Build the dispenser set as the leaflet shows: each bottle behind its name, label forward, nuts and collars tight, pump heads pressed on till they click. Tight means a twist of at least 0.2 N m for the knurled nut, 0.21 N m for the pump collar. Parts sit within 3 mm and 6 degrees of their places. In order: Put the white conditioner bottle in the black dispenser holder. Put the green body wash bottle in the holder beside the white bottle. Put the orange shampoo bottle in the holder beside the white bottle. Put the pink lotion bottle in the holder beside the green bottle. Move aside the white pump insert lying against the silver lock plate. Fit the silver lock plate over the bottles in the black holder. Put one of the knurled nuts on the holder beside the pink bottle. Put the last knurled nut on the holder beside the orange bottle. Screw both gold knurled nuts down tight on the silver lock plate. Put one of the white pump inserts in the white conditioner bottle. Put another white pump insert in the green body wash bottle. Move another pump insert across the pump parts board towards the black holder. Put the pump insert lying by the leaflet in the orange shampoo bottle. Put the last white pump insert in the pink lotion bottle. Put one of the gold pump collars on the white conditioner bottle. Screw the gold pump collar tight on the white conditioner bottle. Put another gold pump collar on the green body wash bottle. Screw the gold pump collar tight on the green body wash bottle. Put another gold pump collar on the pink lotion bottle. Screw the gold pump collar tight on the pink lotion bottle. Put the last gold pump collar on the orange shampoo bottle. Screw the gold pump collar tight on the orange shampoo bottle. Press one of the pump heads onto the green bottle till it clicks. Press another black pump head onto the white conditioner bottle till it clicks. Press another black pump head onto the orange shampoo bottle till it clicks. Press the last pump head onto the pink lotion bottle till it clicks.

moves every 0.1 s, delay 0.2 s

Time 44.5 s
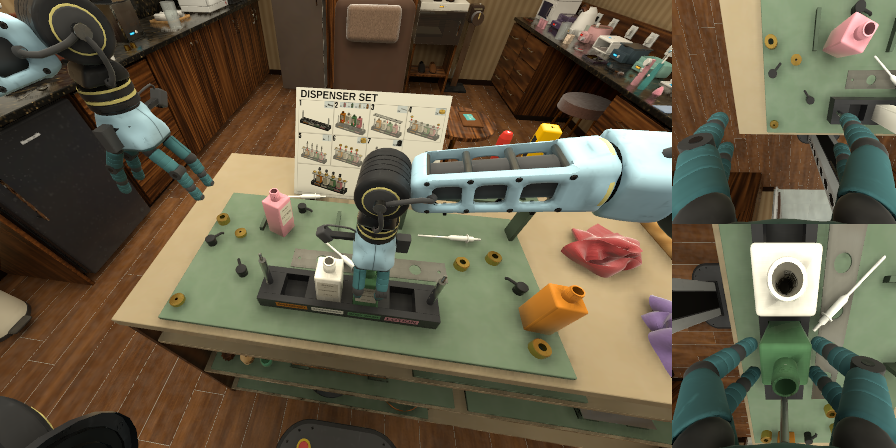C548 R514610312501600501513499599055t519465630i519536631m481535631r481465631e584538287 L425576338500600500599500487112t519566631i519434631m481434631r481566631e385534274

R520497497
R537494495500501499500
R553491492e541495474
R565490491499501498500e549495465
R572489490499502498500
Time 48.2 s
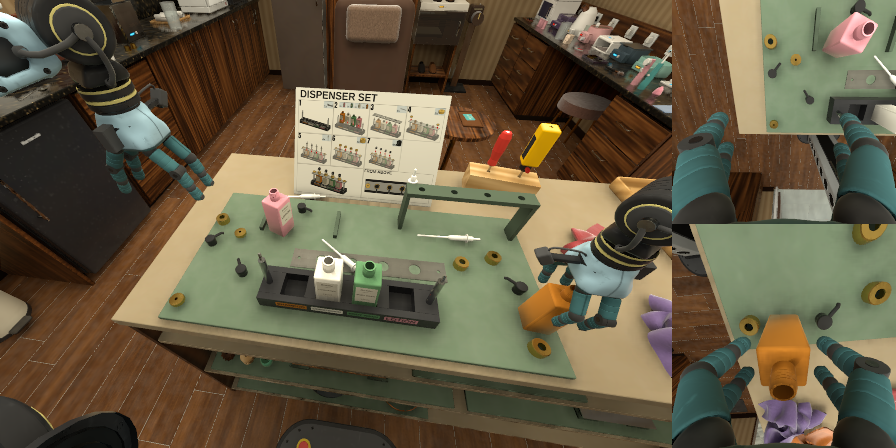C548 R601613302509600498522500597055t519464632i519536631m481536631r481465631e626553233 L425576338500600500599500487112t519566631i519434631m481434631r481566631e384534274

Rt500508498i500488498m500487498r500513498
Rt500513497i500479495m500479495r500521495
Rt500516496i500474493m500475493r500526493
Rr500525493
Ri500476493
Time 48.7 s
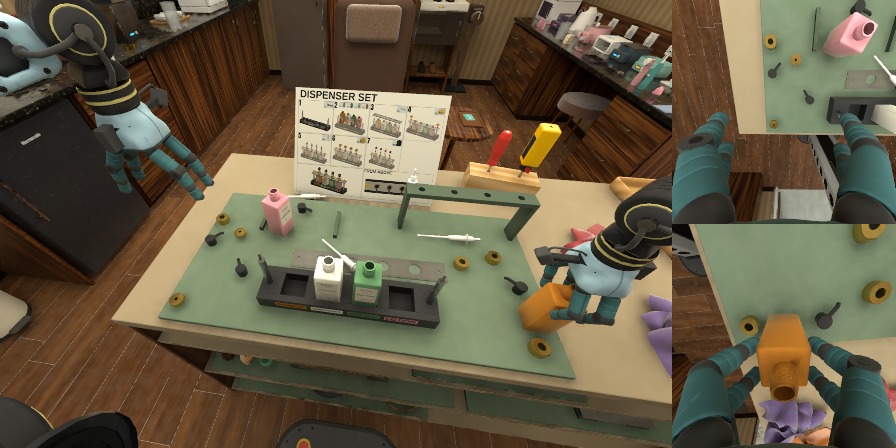C548 R601613302509600498523500597044t519470630i519530631m481530631r481470631e626553233 L425576338500600500599500487112t519566631i519434631m481434631r481566631e384534274

R498493500500501500500
R495481501500503500500
R484469506501511500500
R468463514501523501500e493477529
R453461521501534502500e488469541
R444462525501541502500
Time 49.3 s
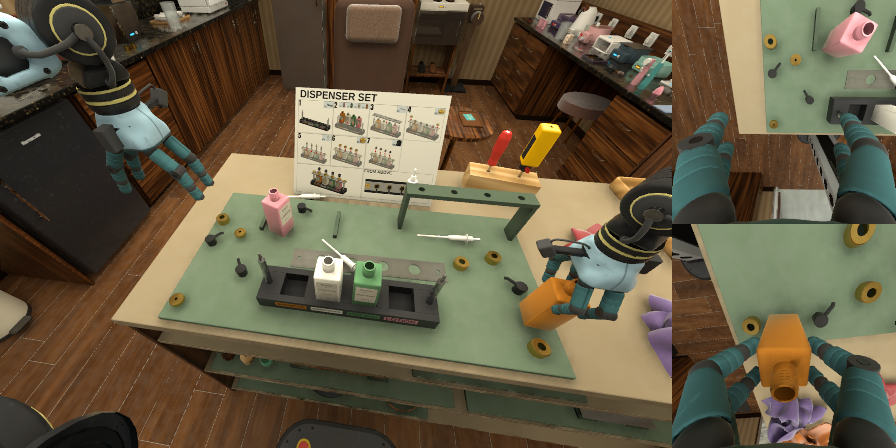C548 R597606303509600498531500595044t519470630i519530631m481530631r481470631e625550237 L425576338500600500599500487112t519566631i519434631m481434631r481566631e384534274

R440463527501544502500
R439464527502545502500
R439464526502545502500
R439464525503545502500e464469541
R437465524503546501500e460469538
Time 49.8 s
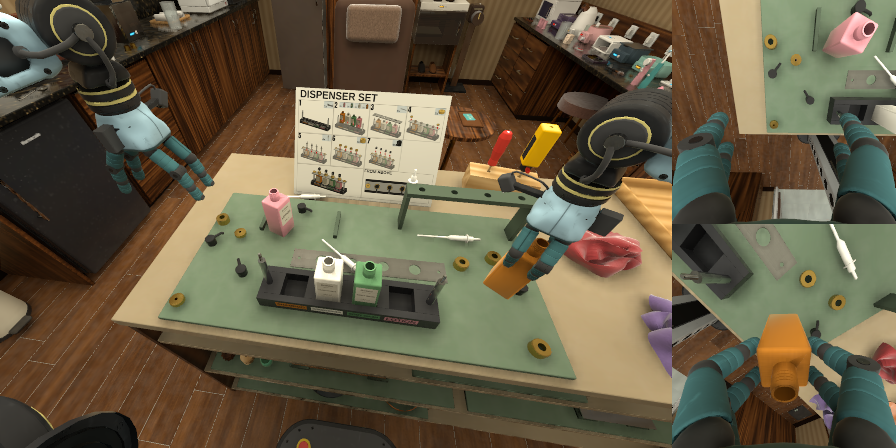C548 R574590314504600495579500561044t519470630i519530631m481530631r481470631e616536257 L425576338500600500599500487112t519566631i519434631m481434631r481566631e384534274

R435468521503547501500e456470535
R434471517502548501500e454472532
R433474512502548501500
R433477508501548500500
R432481503500548500500
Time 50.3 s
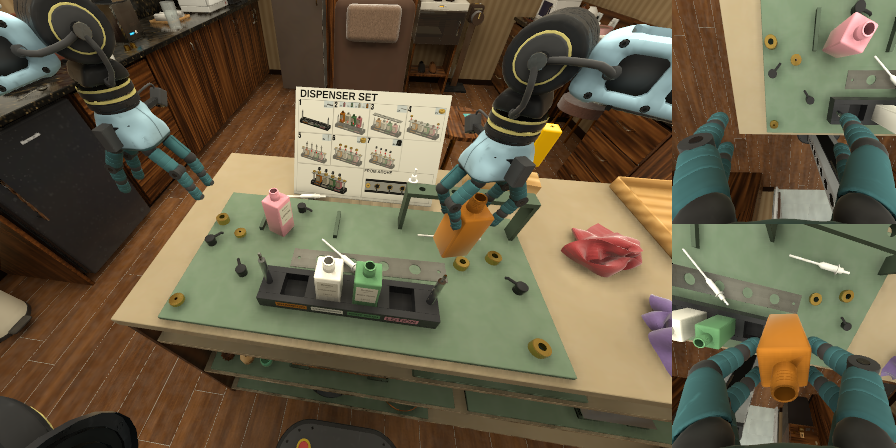C548 R547576324501600496600499497044t519470630i519530631m481530631r481470631e598523271 L425576338500600500599500487112t519566631i519434631m481434631r481566631e384534274

R431485499500548501500
R431488494500548502500e449482511
R431490491500548502500e449483507
R431492488499548503500e448485504
R431493486499548503500
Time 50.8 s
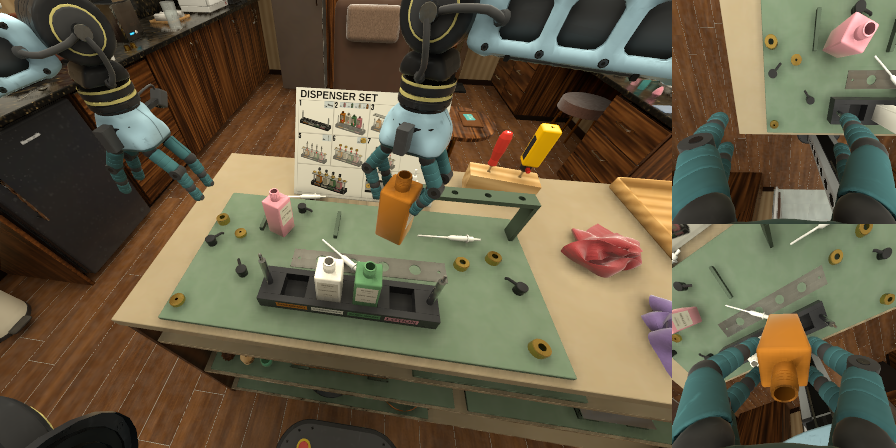C548 R518569324498600496574499433044t519470630i519530631m481530631r481470631e576515278 L425576337500600500599500487112t519566631i519434631m481434631r481566631e385534273

R431494486500548503500
R432501486500547503500
R435512486500545504500
R448530488500536504500
R468550492501523503500
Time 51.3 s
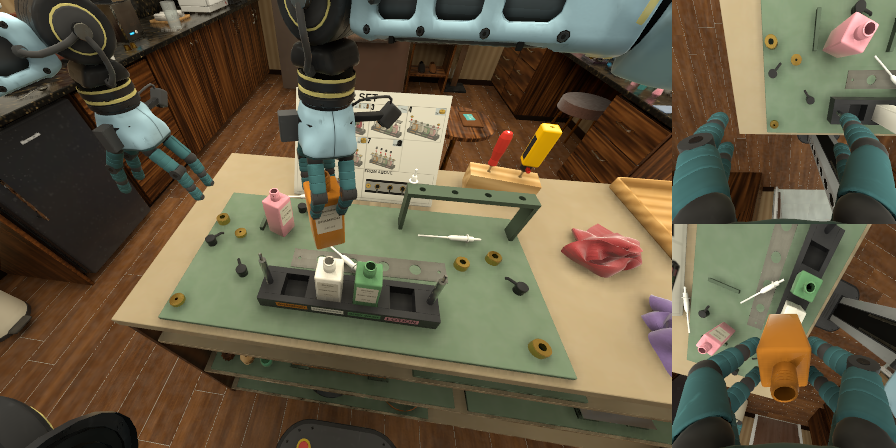C548 R489567319494600498513499401044t519470630i519530631m481530631r481470631e554511278 L425576338500600500599500487112t519566631i519434631m481434631r481566631e385534274

R486563496501512502500
R497566498e491517512
R500559499e492516511
R501548499
R501533498
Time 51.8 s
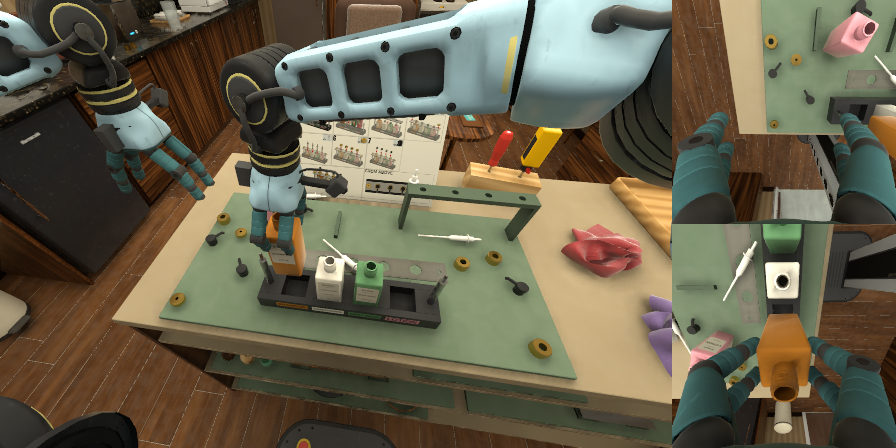C548 R477590317491600501486499401044t519470630i519530631m481530631r481470631e547516281 L425576338500600500599500487112t519566631i519434631m481434631r481566631e385534274

hold
hold
R502501499
hold
hold
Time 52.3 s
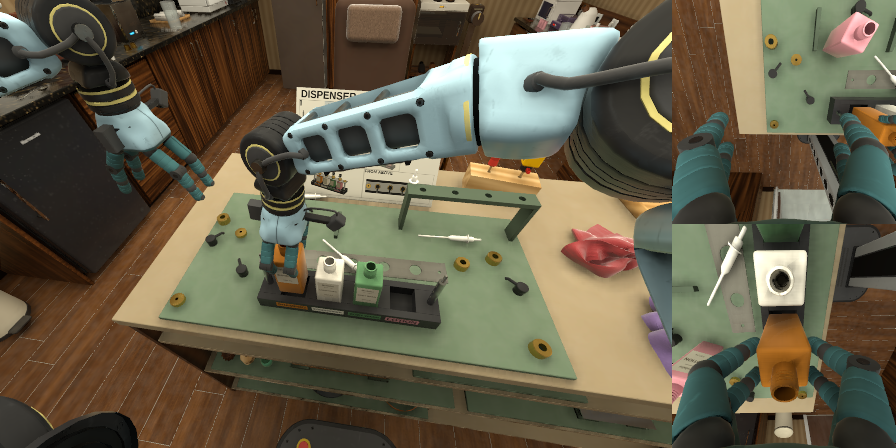C548 R477601317490600501486500401044t519470630i519530631m481530631r481470631e546519282 L425576338500600500599500487112t519566631i519434631m481434631r481566631e385534274

hold
hold
hold
R502499499
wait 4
R502501499
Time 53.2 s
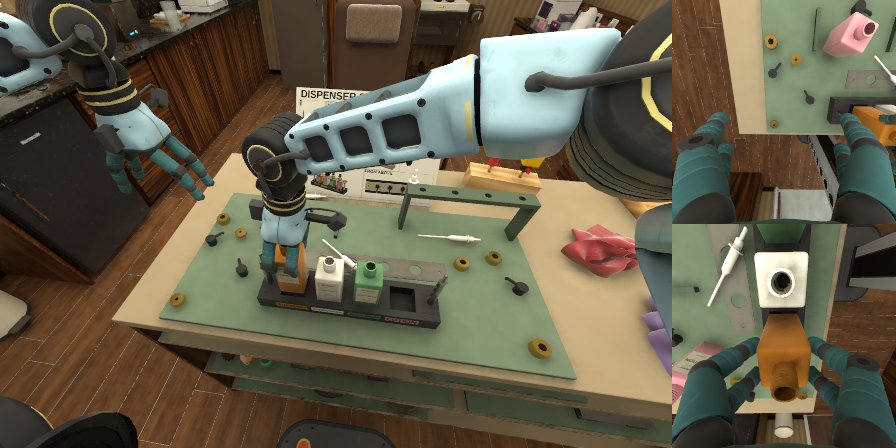C548 R477601317490600501486500401044t519470630i519530631m481530631r481470631e546519282 L425576338500600500599500487112t519566631i519434631m481434631r481566631e385534274

R503504499499499501500
R503506499
R502506499
R501505499
R501504499
R501503499
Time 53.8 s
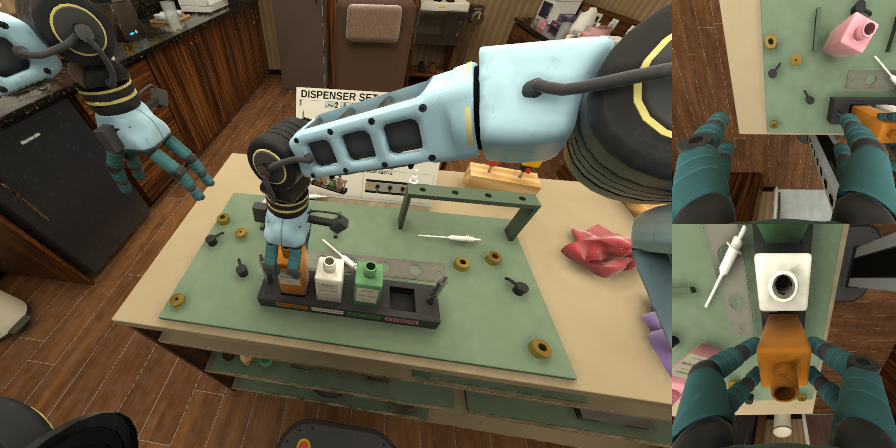C548 R478603317490599500487499401044t519470630i519530631m481530631r481470631e547520283 L425576338500600500599500487112t519566631i519434631m481434631r481566631e385534274

R501503499t500514497i500475492
hold
R501502498
R501503498
R501505498
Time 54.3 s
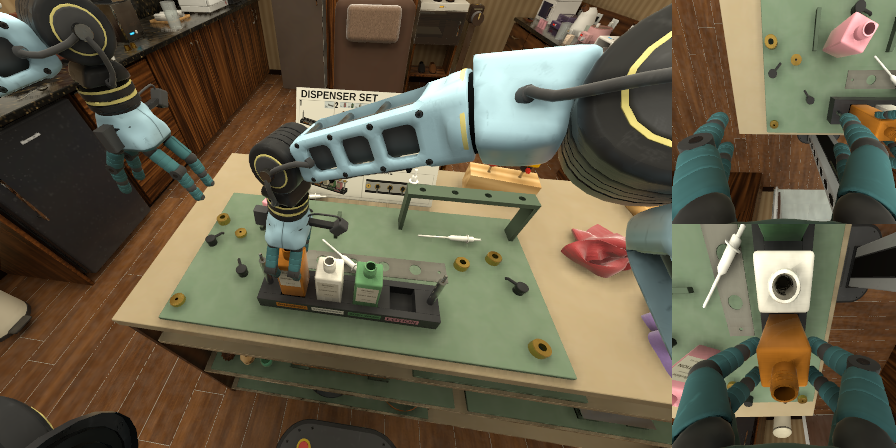C548 R478604318490599500487499401044t519470630i519530631m481530631r481470631e547521284 L425576338500600500599500487112t519566631i519434631m481434631r481566631e385534274

R501507499
R501499499
hold
hold
hold
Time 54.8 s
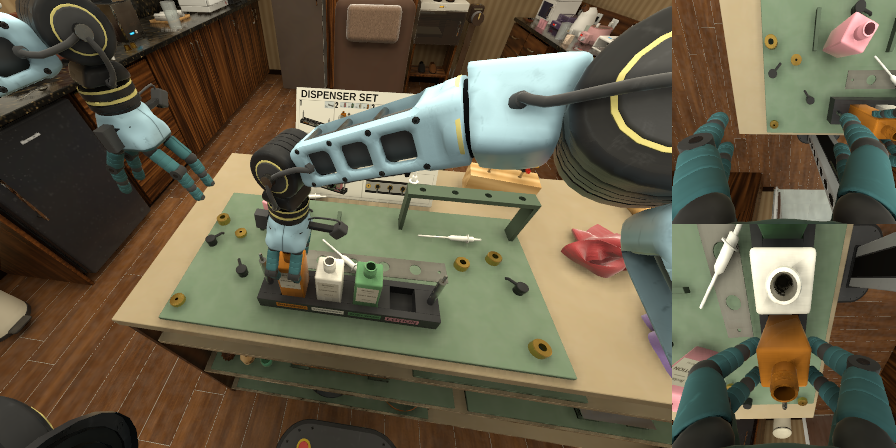C548 R478605317489599500487499401044t519470630i519530631m481530631r481470631e547521284 L425576338500600500599500487112t519566631i519434631m481434631r481566631e385534274

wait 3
R502500499
R502502499
R502503498
R501504498
R501504498
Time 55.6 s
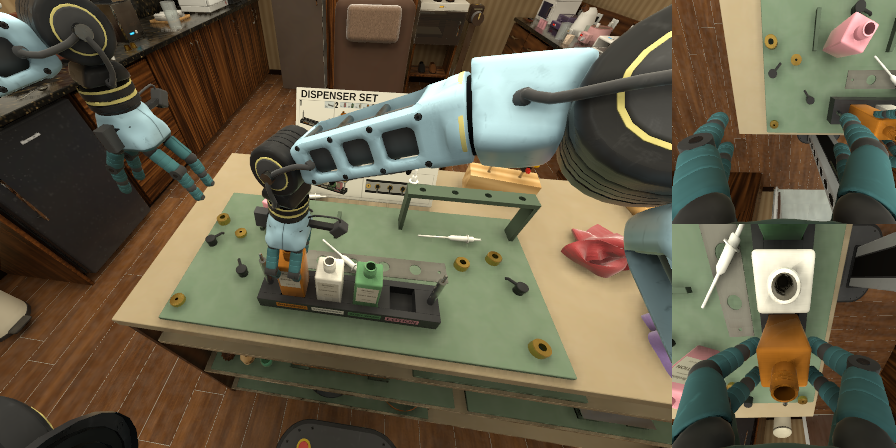C548 R478605318489599500487499401044t519470630i519530631m481530631r481470631e547521284 L425576338500600500599500487112t519566631i519434631m481434631r481566631e385534274

R501504499
R501503499
R502503499
R502503499
R502504499
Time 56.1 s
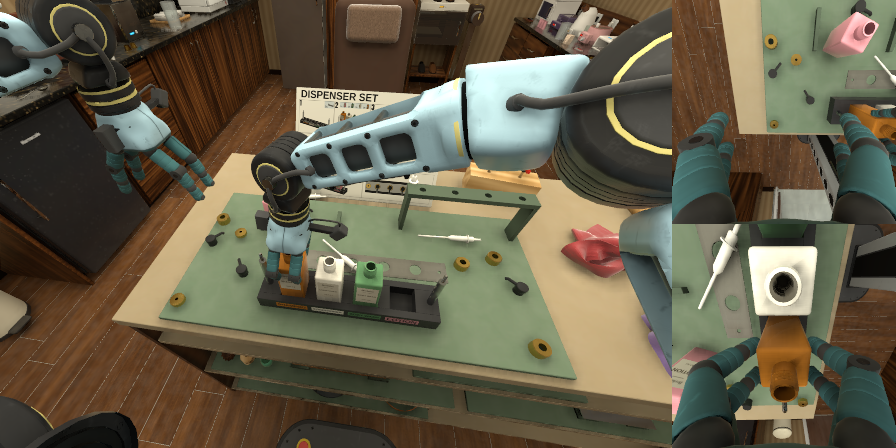C548 R478607317489599500487499401044t519470630i519530631m481530631r481470631e546522284 L425576338500600500599500487112t519566631i519434631m481434631r481566631e385534274

R501504499
R501504499
R501503498
R501503498
R501503498
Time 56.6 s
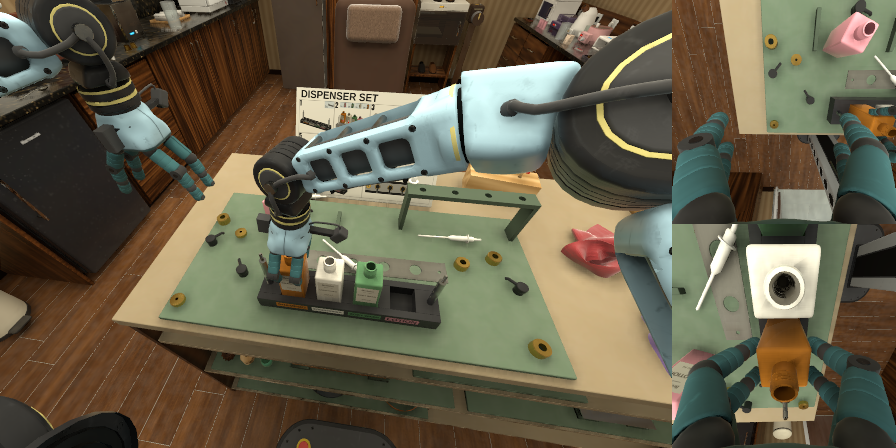C548 R478609318489599500486499401044t519470630i519530631m481530631r481470631e546523285 L425576338500600500599500487112t519566631i519434631m481434631r481566631e385534274

R501503499
R501502499
hold
hold
hold
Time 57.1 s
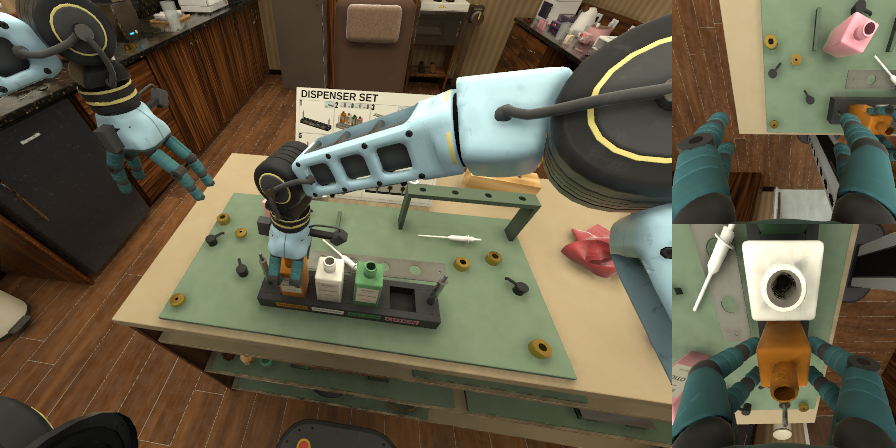C548 R478611318489599500486499401044t519470630i519530631m481530631r481470631e546523285 L425576338500600500599500487112t519566631i519434631m481434631r481566631e385534274

Rt500507499i500487497m500487497r500513497
R502500499500499500500t500501500i500501500m500501500r500501500
Rt500498500i500502500m500502500r500498500
Rt500496500i500504500m500504500r500496500
Rt500496500r500496500
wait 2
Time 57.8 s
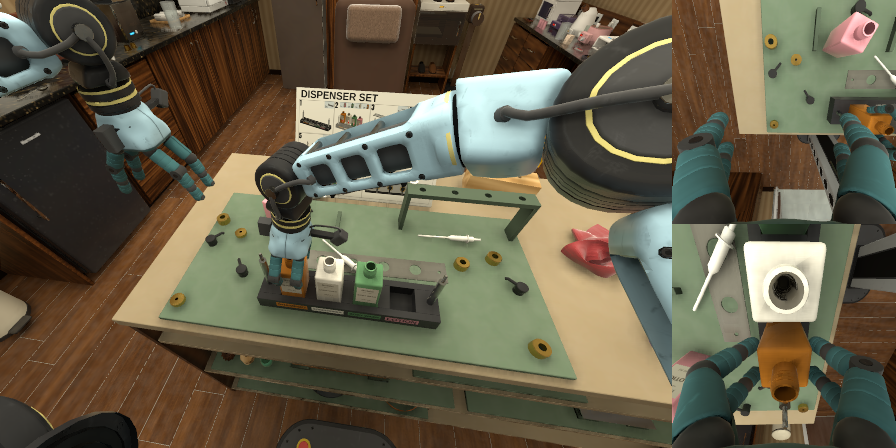C548 R478611318489599500487499401052t519466631i519534631m481534631r481466631e546524285 L425576338500600500599500487112t519566631i519434631m481434631r481566631e385534274

Ri500501500m500501500
Rm500501500r500499500
Ri500501500
R502492498t500499500 L505501502500501500500t500488500i500512500m500512500r500488500
R503480498 L512506507500504500500
R512467495 L523511515500507500500t500489500i500511500m500511500r500489500
R527458491 L534517522500510500500t500489499i500511499m500511499r500489499
R543457485500500499500 L542521528501513500500t500498500i500504500m500504500r500496500
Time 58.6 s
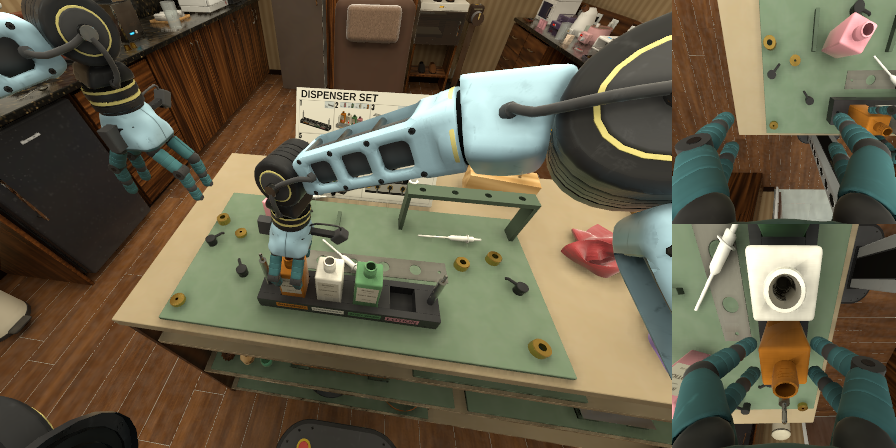C548 R479607317489599500487499401055t519464631i519535631m481535631r481465631e548521284 L427577339500600500599500484095t519555631i519444631m481444631r481556631e387533277

R555460480 L547524532501515500500t500486500i500521500m500521500r500479500
R562465476499500498500 L549526533501516500500t500498500i500502500m500502500r500498500
R565468474499500497500 L549527534501516500500t500485499i500520499m500520499r500480499
R566470474 L547526533501515499500t500502499i500496499m500496499r500504499
R566471476499499497500e556488463 L544524530502514499500t500503500e544507530
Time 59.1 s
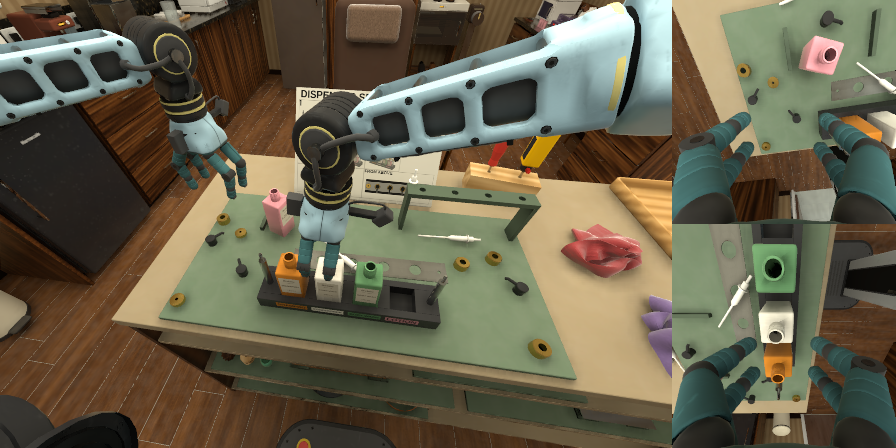C548 R498590311490599501487500401055t519464631i519535631m481535631r481465631e569508274 L445587352499600499594500465069t519543631i519458632m481458632r481542632e402531292

R568473478499499497500e555494461 L538520525502512499500
R570475482e555502461 L530515519502510500500
R571478486499500497500e558517467 L520510513t500501500
R572482492e558529472 L511505507
R574487498499500496500e553536476
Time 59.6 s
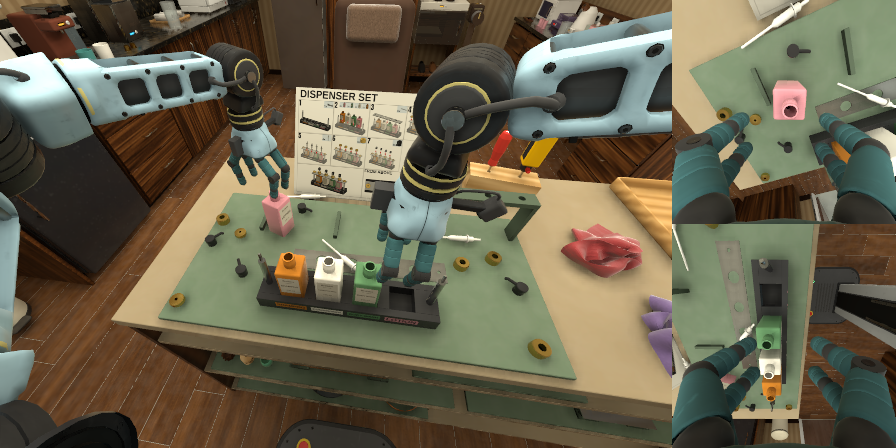C548 R529578302493600501488500401055t519464631i519535631m481535631r481465631e594507257 L461596364499600499586500448073t519545631i519455631m481455631r481545631e417534302

R575492504e546539478 L501500500501501499500
R575496509499500496500e538540481
R574499514
R574502517499500496500 L499500499500500500500
R573503519
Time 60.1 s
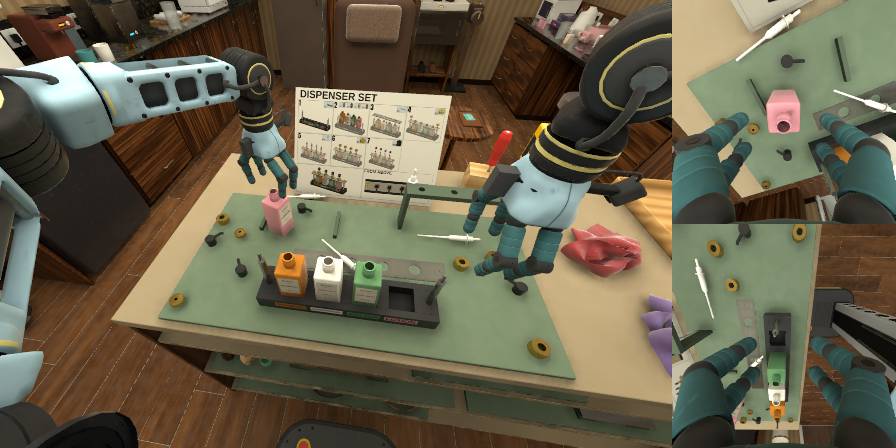C548 R557574303495600501488500401055t519464631i519535631m481535631r481465631e614524247 L462597365500600500585500447074t519545631i519455631m481455631r481545631e418535302

R571504519
R567504518500500496500e508513493
R558504515e504507496
R546503512
R531502508
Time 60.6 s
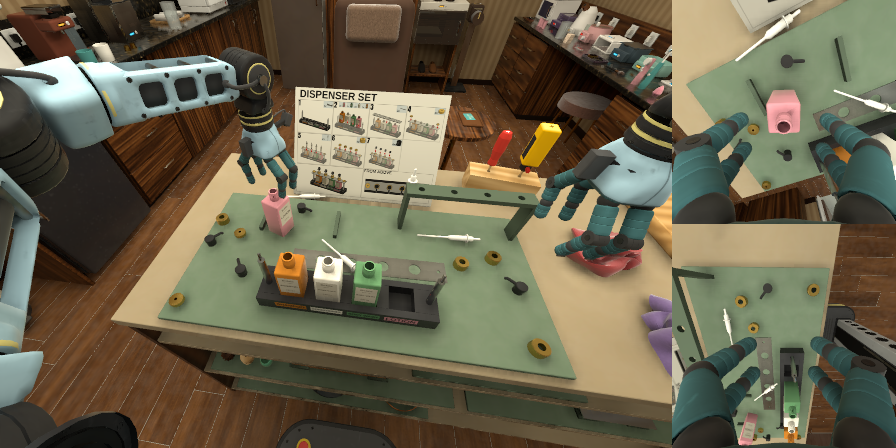C548 R587575311497600500488500401055t519464631i519535631m481535631r481465631e620532242 L462597365500600500585500447074t519545631i519455631m481455631r481545631e418535302

R517501504
R507500501 L499499499
hold
hold
hold
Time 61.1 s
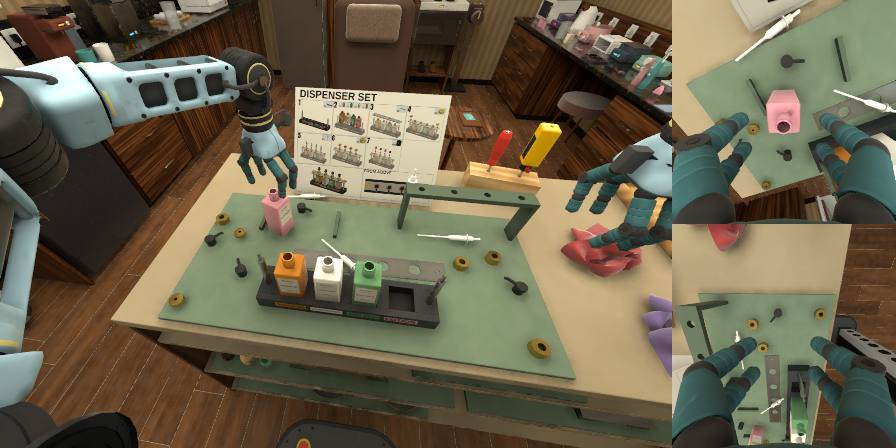C548 R598576314499600500488500401055t519464631i519535631m481535631r481465631e620533242 L462597365500600500585500447074t519545631i519455631m481455631r481545631e418535302

hold
hold
R498500499 L498500499
L497500499
R498499499
R498499499
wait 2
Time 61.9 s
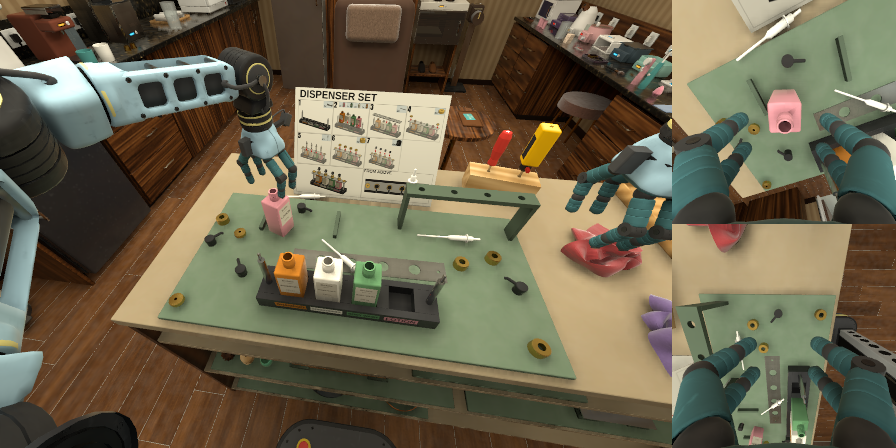C548 R598576315500600500488500401055t519464631i519535631m481535631r481465631e620533242 L462597365500600500585500447074t519545631i519455631m481455631r481545631e418535302

hold
L500509498500499500500
L500520498
L500531497500498500500
L499535498
L499532498
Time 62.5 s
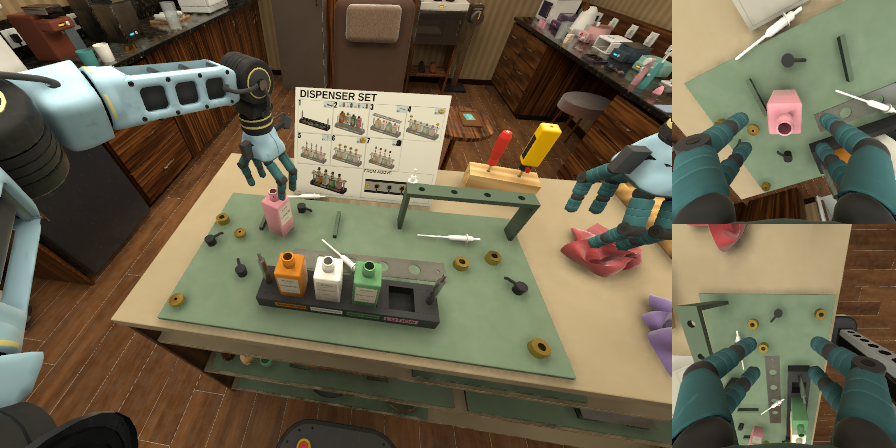C548 R597576315500600500488500401055t519464631i519535631m481535631r481465631e620533242 L462601365500600500585500448074t519545631i519455631m481455631r481545631e417537303

L499525498501499500500
L500514498
hold
hold
L499500499
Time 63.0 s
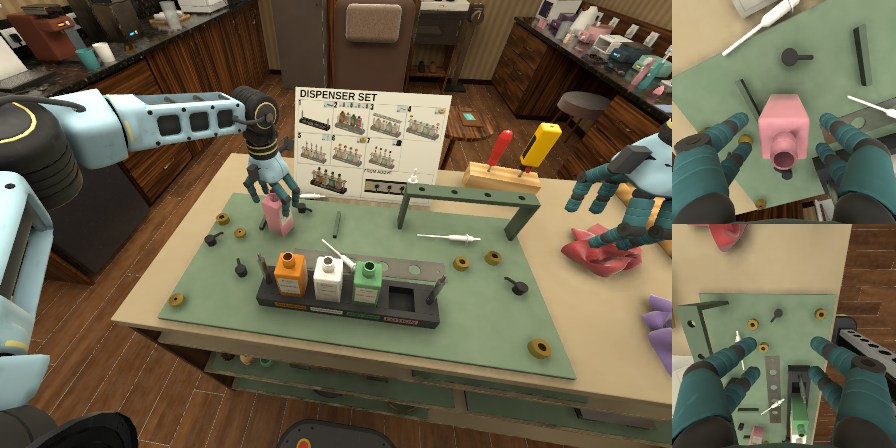C548 R597576315500600500488500401055t519464631i519535631m481535631r481465631e620533242 L462612365500600500586500449074t519545631i519455631m481455631r481545631e417540304

hold
L499500499
Lt500488500i500513500m500513500r500487500
L499500499500499500500
Lt500488500i500512500m500512500r500488500
L499499499500500500500t500498500i500503500m500503500r500497500
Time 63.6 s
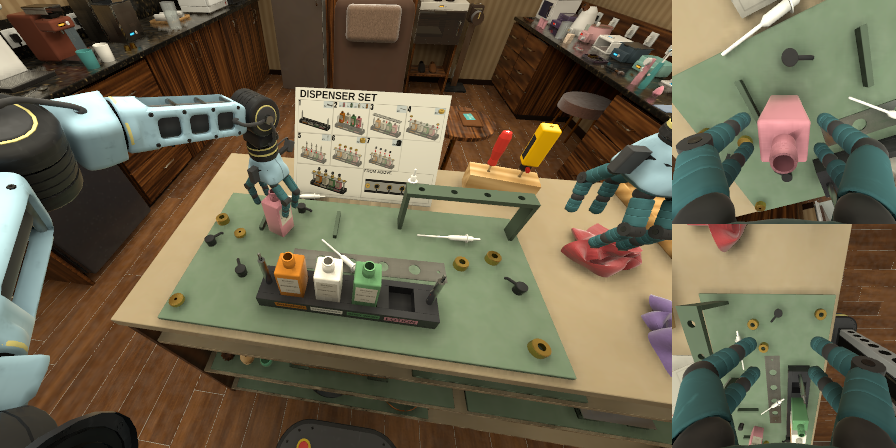C548 R597576315500600500488500401055t519464631i519535631m481535631r481465631e620533242 L462612365500600500586501450057t519536631i519463631m481463631r481537631e417541304

Lt500493498i500511498m500511498r500489498
Lt500486497i500521495m500520495r500479495
Lt500483496i500526493m500526493r500474493
hold
hold
L502487497500501500500
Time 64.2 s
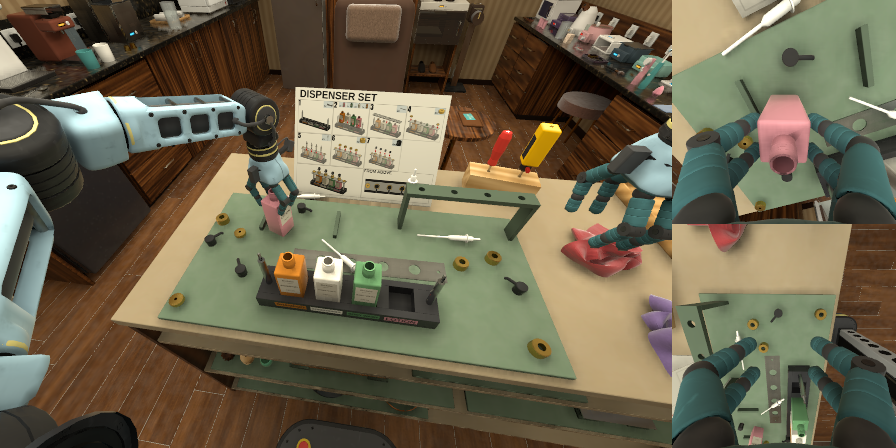C548 R597576315500600500488500401055t519464631i519535631m481535631r481465631e620533242 L462612365500600500586501450044t519530630i519470631m481470631r481530631e417541304

L506474493500503500500
L518463484500509500500
L530457474500515500500e506477495
L540456467500520500500
L545456463499522500500
L547457462499523500500
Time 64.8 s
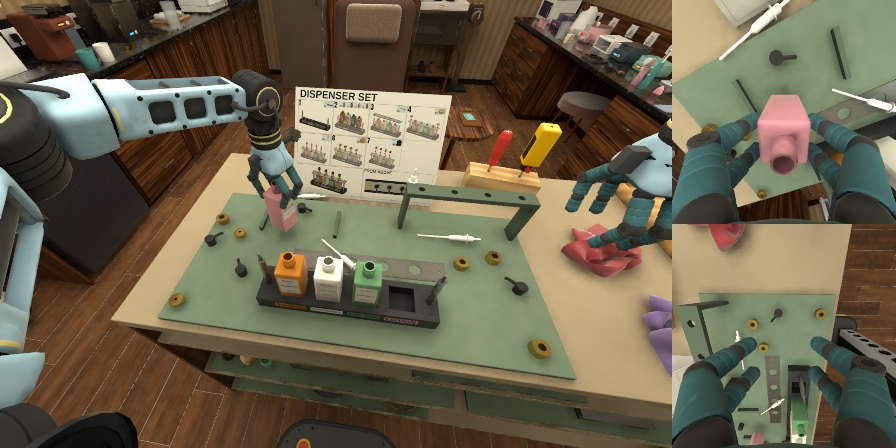C548 R597576315500600500488500401055t519464631i519535631m481535631r481465631e620533242 L471598358500600501578501437044t519530630i519470631m481470631r481530631e418533302

L548459461499523500500
L549461460499524500500
L550463459499524499500
L551467457499525499500e530483498
L552470457500525499500
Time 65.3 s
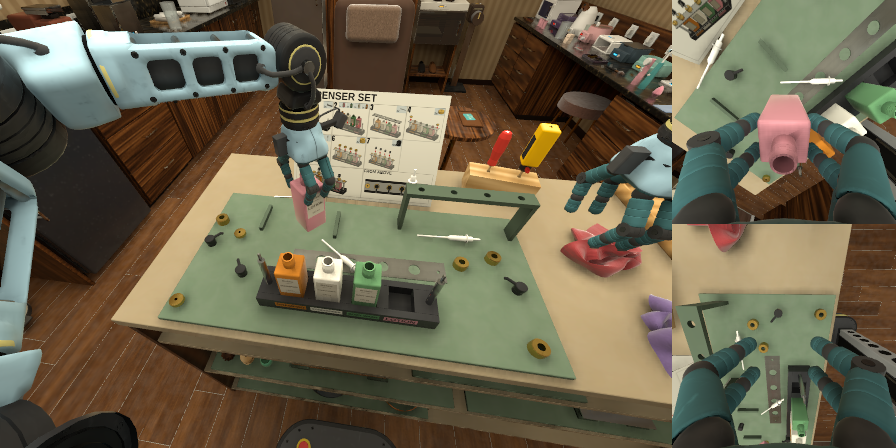C548 R597576315500600500488500401055t519464631i519535631m481535631r481465631e620533242 L491581342499600501552501415044t519530630i519470631m481470631r481530631e426525301

L554474456500526500500
L555477455500527500500
L556481454499527500500
L555486454499527499500
L552499457499526499500e544500494
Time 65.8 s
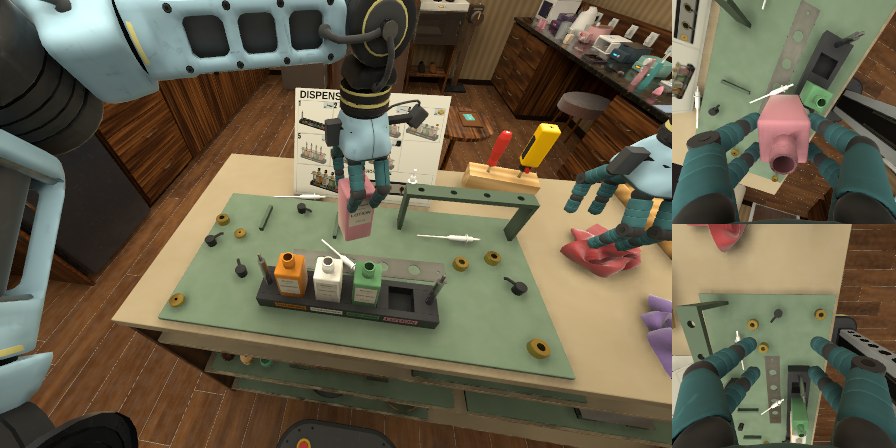C548 R597576315500600500488500401055t519464631i519535631m481535631r481465631e620533242 L514570324499600501516501401044t519530630i519470631m481470631r481530631e442520300

L546515461499523499500
L531538472500516499500
L517555485500509499500
L505564494
L500563498
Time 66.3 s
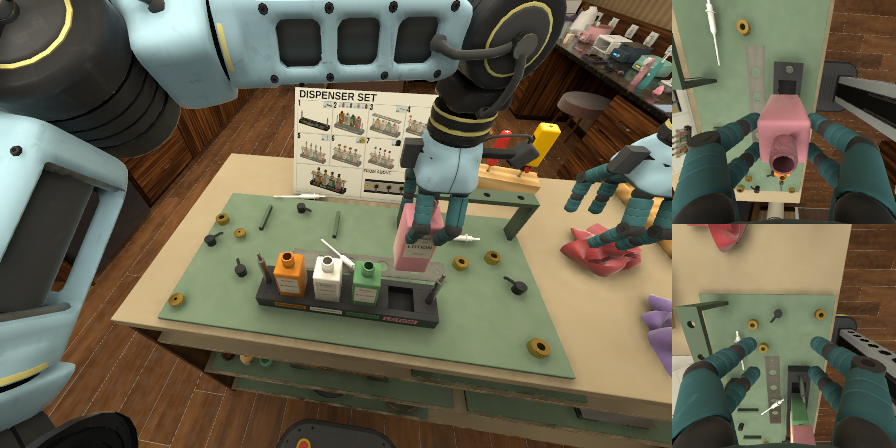C548 R597576315499600500488500401055t519464631i519535631m481535631r481465631e619533242 L531576310500600500488500401044t519530630i519470631m481470631r481530631e456523300

L498552499e503518508
L498539498
L498523498
hold
hold
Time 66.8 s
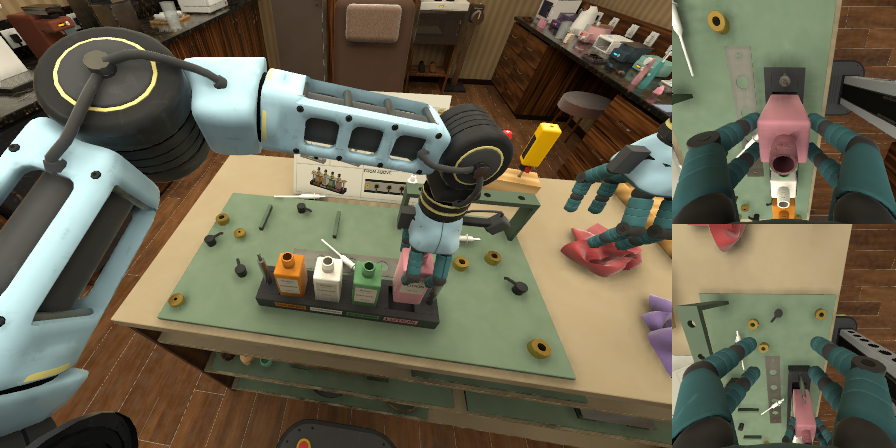C548 R597576315500600500488500401055t519464631i519535631m481535631r481465631e620533242 L533599309500600500486500401044t519530630i519470631m481470631r481530631e457530303

hold
hold
hold
L499501500
L499503500501500500500
L498505500
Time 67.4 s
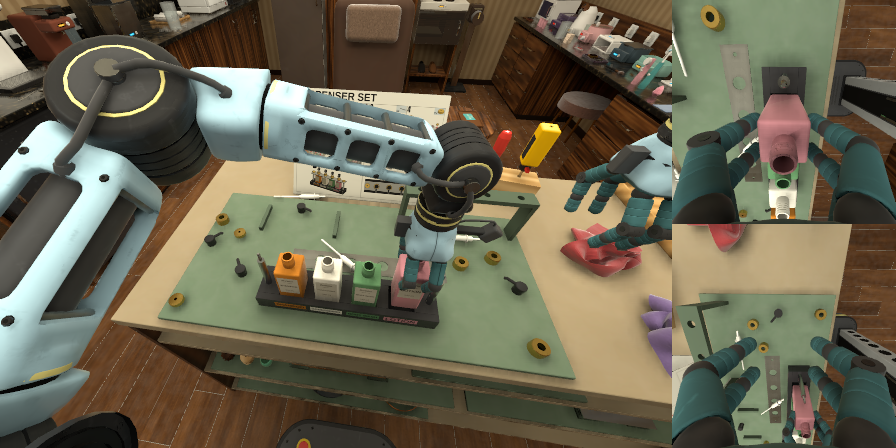C548 R597576315500600500488500401055t519464631i519535631m481535631r481465631e620533242 L532600309500600500486500401044t519530630i519470631m481470631r481530631e457530303

L498505499
L499505499
L499504499
L499503499
L498502499
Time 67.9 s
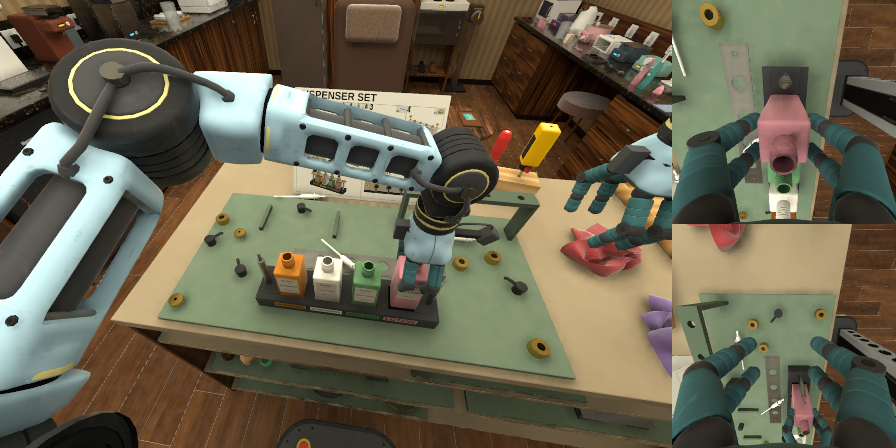C548 R597576315500600500488500401055t519464631i519535631m481535631r481465631e620533242 L532603310500600501486501401044t519530630i519470631m481470631r481530631e457531303

L498502499
L499502499
L499503499
L499505499
L499506499
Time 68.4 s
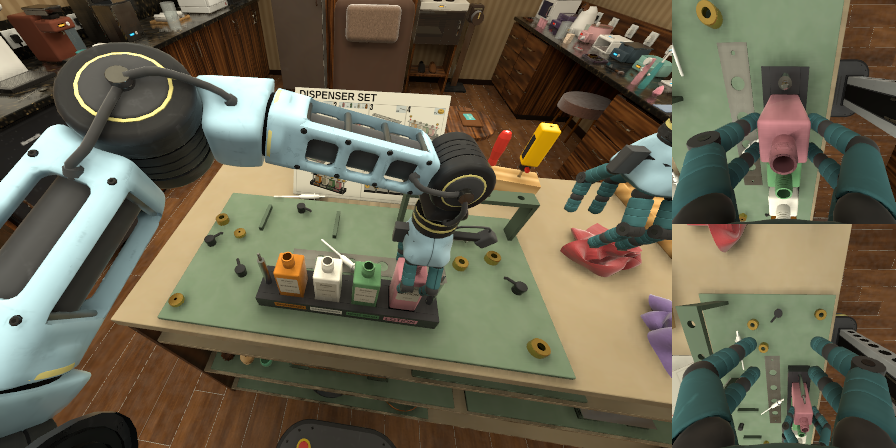C548 R597576315500600500488500401055t519464631i519535631m481535631r481465631e620533242 L532604310500600501486501401044t519530630i519470631m481470631r481530631e458532303

L499507499
L499506499
L499506499
L499506499
L499507499
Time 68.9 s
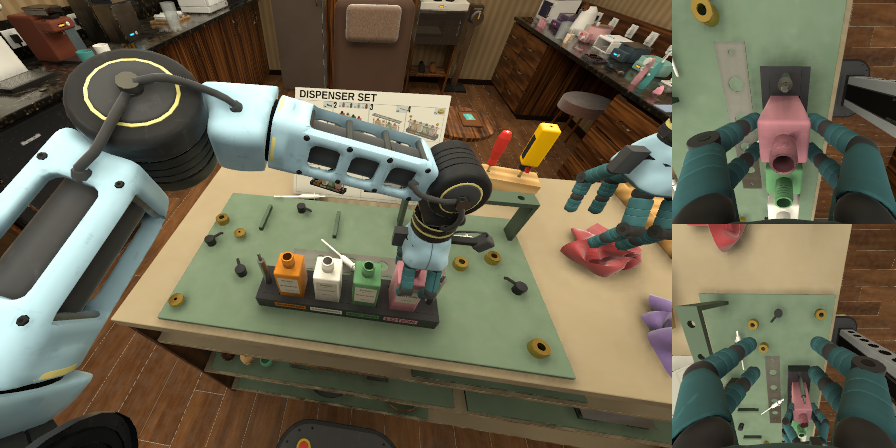C548 R597576315500600500488500401055t519464631i519535631m481535631r481465631e620533242 L532607310500600501486501401044t519530630i519470631m481470631r481530631e458533304

L499506499
L499505499
L499503499
L499502499
L499502499
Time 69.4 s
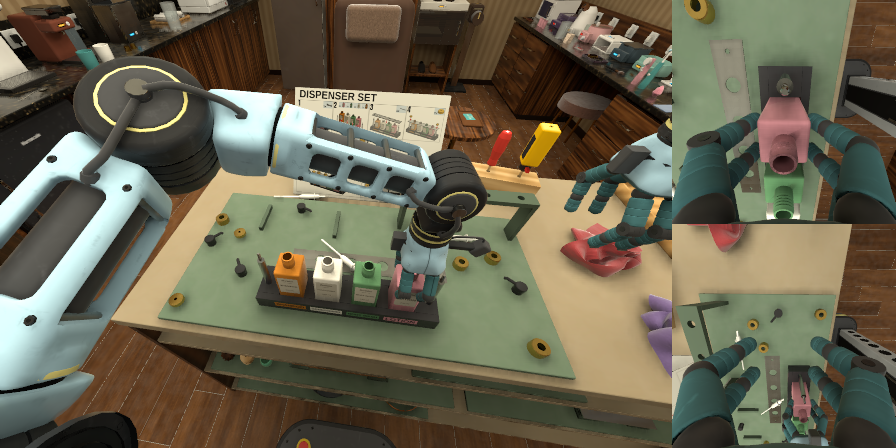C548 R597576315500600500488500401055t519464631i519535631m481535631r481465631e620533242 L532610310500600501486501401044t519530630i519470631m481470631r481530631e458534304

hold
hold
hold
L499499499500499500500t500489498i500519496m500518496r500482496
Lt500496499i500506499m500506499r500494499
Lt500501500i500499500m500499500r500501500
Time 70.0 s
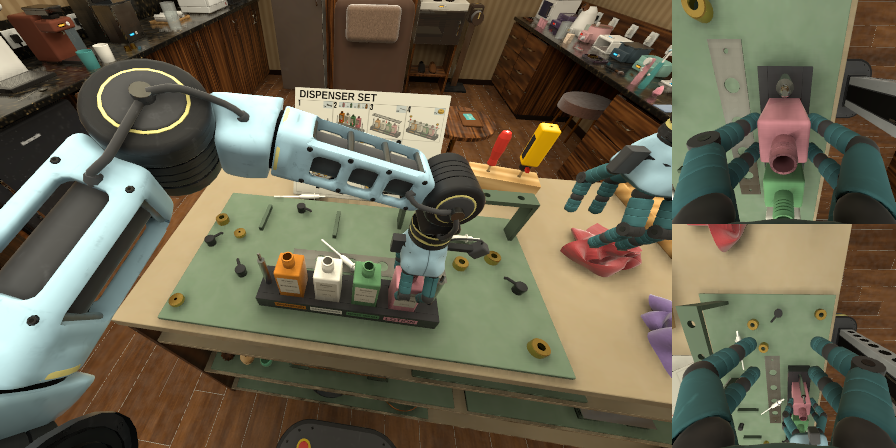C548 R597576315500600500488500401055t519464631i519535631m481535631r481465631e620533242 L532610310500600501486501401044t519530630i519470631m481470631r481530631e459535304

Lt500503500i500497500m500497500r500503500
Lt500504500i500496500m500496500r500504500
hold
hold
Lr500502500
